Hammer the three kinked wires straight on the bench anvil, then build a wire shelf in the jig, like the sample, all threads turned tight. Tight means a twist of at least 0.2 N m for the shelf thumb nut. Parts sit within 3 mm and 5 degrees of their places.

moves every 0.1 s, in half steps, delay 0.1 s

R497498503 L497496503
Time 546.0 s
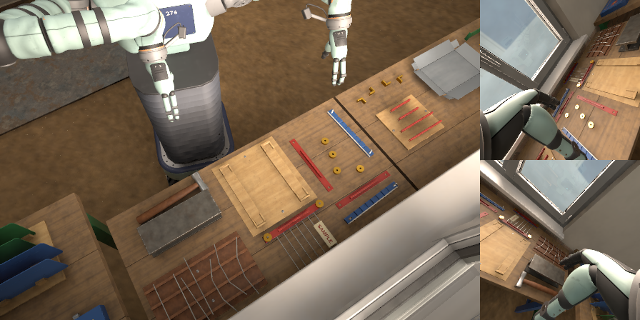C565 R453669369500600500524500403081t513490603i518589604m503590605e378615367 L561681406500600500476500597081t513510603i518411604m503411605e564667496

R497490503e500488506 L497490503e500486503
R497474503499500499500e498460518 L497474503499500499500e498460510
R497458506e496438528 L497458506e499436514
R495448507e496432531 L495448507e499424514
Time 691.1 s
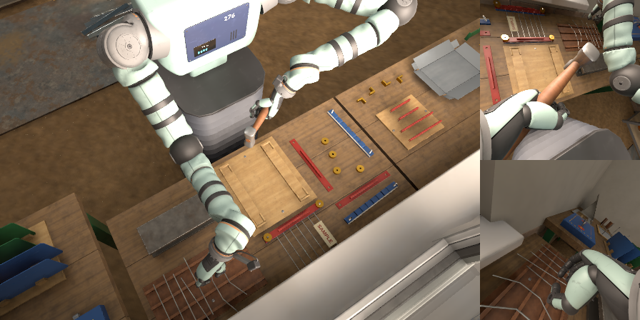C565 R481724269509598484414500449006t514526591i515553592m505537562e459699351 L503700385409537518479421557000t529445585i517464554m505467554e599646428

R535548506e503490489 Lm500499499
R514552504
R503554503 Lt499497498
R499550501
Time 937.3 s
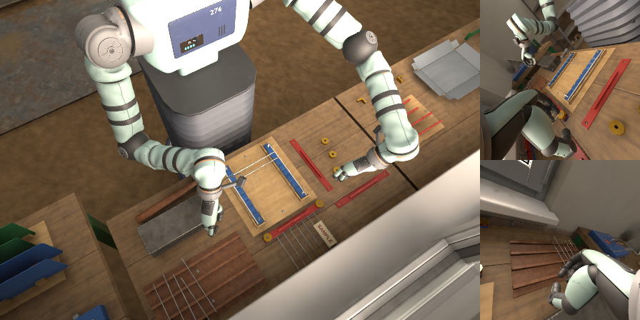C565 R480724300519598493459502409004t514527590i515552592m506536562e421708359 L577726342500600500594500533019t514483591i514439592m505464562e579666414

R466498433500538503500
R465496432498538504500
R465496432497538503500
R466498433499538501500
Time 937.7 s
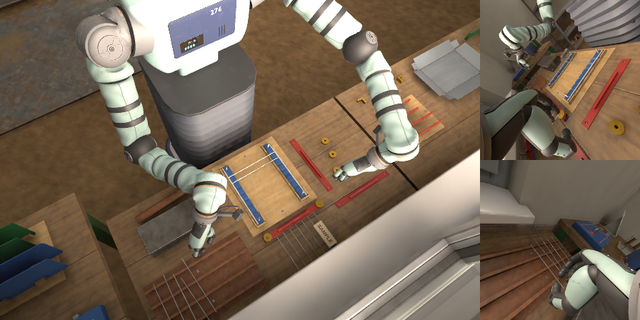C565 R472724285515598489435501424004t514527590i515552592m506536562e427704353 L577726342500600500594500533019t514483591i514439592m505464562e579666414

R468508435500536503500
R469522439500532503500e513468455
R477538454499524501500e505474463
R484550474497516500500e500484479
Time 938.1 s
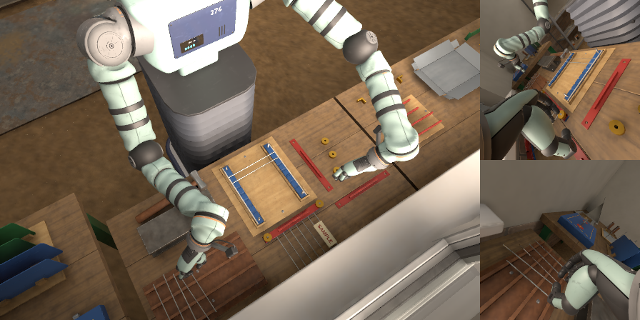C565 R465728271510599486417500444004t514527590i515552592m506536562e431698345 L577727342500600500594500533019t514483591i514439592m505464562e579667414

R492554491
R496554498
R499552501500500500500
R500546503
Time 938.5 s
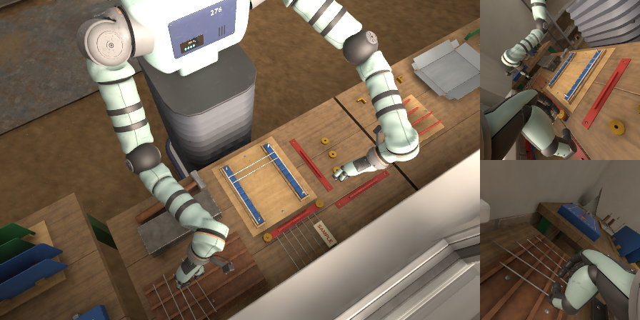C565 R464739268509598485415500448004t514527590i515552592m506536562e430697344 L577726342500600500594500533019t514483591i514439592m505464562e579666414

R500532503
R499512501
hold
hold
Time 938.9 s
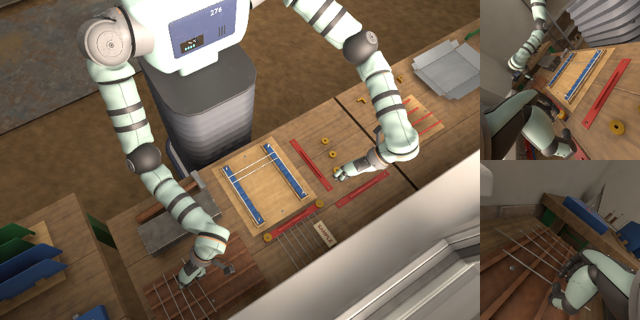C565 R464747268509599485415500448004t514527590i515552592m506536562e430697344 L577727342500600500594500533019t514483591i514439592m505464562e579666414

hold
hold
R501500504500494500500t500499500i500501500
R503506506500488500500
R501508504499488499500
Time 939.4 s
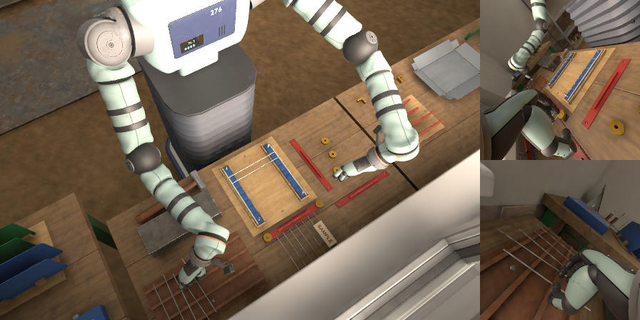C565 R465747269509599486416500445005t514527590i515552592m506536562e429698344 L577727342500600500594500533019t514483591i514439592m505464562e579666414

R500508503499492499500
R499506501500496500500
R499500501
hold
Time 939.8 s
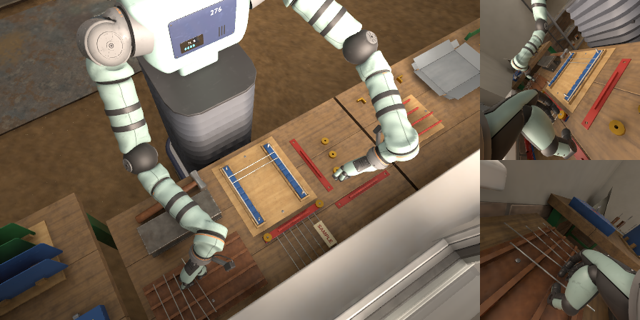C565 R465749269510598486419500441005t514526590i515552592m506536563e428698344 L577726342500600500594500533019t514483591i514439592m505464562e579666414

hold
Rt500505500i500495500
hold
Ri500495500
Rt500503500i500495500
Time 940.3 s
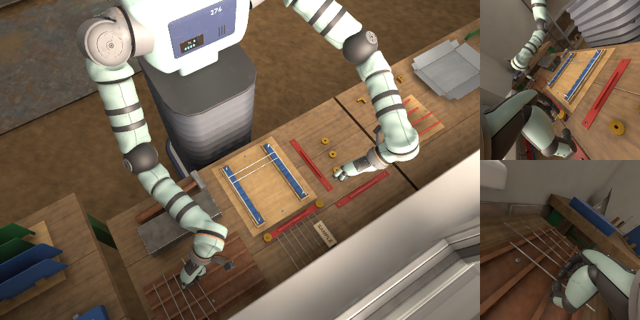C565 R465749269510598486419500441000t514530590i515548592m506536563e428698344 L577726342500600500594500533019t514483591i514439592m505464562e579666414

Ri500495500
Rt500502501
Rt500503501i500497500
Rt500503500i500499500
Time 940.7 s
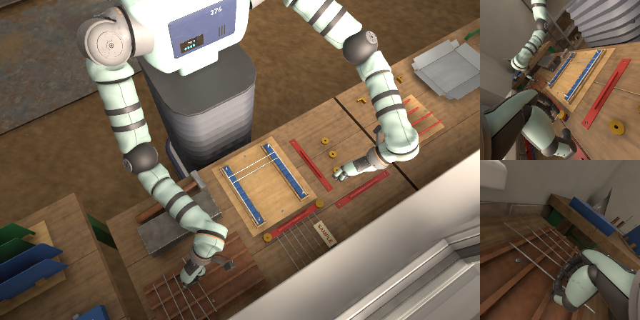C565 R465749269510598486419500441000t514533590i516544592m506536563e428698344 L577726342500600500594500533019t514483591i514439592m505464562e579666414

Rt501505497i501494496m500500499
Rt502512491i503487490m500500497
Rt503517487i504482485
Ri504483486m500500497
Rm500500497
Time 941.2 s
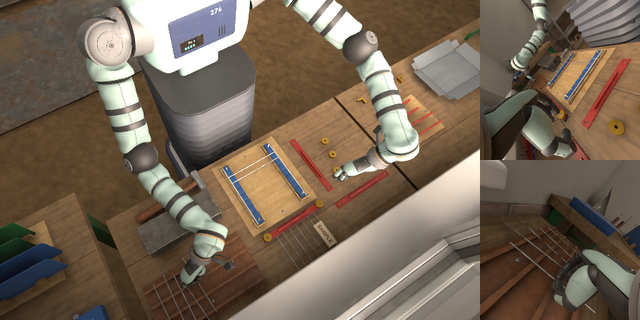C565 R465749269510598486419500441000t515533590i516543592m506537560e428698344 L577726342500600500594500533019t514483591i514439592m505464562e579666414

hold
Rt502514491i503486490m500500497
Rt501510494i502490493
Rt501508495i502491494m500500497
hold
R499486501i502492495m500500498
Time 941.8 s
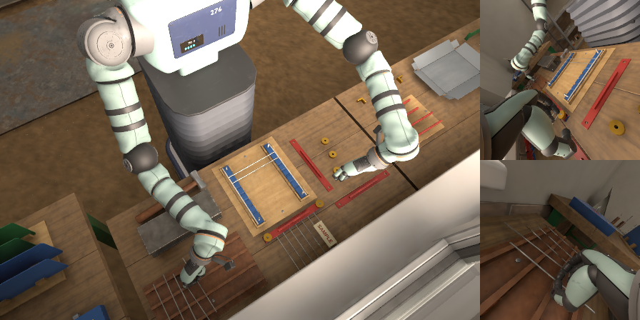C565 R465749269510598486419500441000t515533590i516543592m506537555e428698344 L577726342500600500594500533019t514483591i514439592m505464562e579666414

R499462501i502491494m500501498
R500436503500498500500i502492495e496498496
R501414507i502491494e499498496
R510414523500490500500t502511494i503489493e501506507
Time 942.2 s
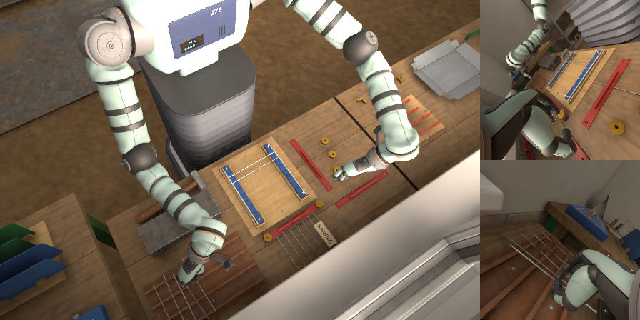C565 R465739269511598486420500440000t515533590i516543592m506538553e427699344 L577727342500600500594500533019t514483591i514439592m505464562e579666414

R526434547500476500500t502513492i503488491e496516522
R535462563500466500500t502514491i503486490
R538484568499464499500t503516489i504485488
R536494570499464499500t503518487i504483486
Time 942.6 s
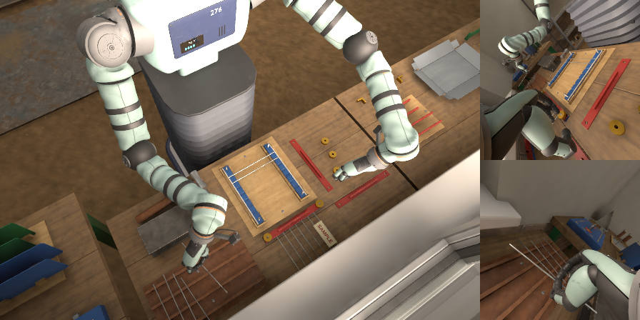C565 R471727280514598488433500426000t515533590i516543592m506538553e426702349 L577726342500600500594500533019t514483591i514439592m505464562e579666414

R536498570501462499500
R539500570501462499500e478510517
R539500570501462499500e477508513
R536498570501464499500e480508513
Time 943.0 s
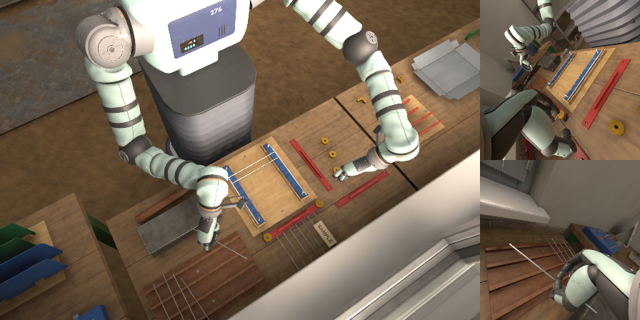C565 R481727297518598492460500409000t515533590i516543592m506538552e419707356 L577726342500600500594500533019t514483591i514439592m505464562e579666414

R538498568500464497500e483506510
R538498568500462497500e484504506
R538498568501462499500e487502504
R538500568501462499500e490500501
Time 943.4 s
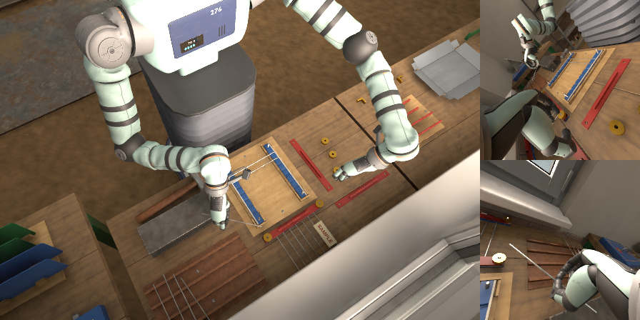C565 R488727310520598497483500401000t515533590i516543592m506538552e416708358 L577727342500600500594500533019t514483591i514439592m505464562e579666414

R538498568501462499500e493498498
R538498568501464499500e496498496
R538498568500464497500e499498493
R538496568500462497500e502496493
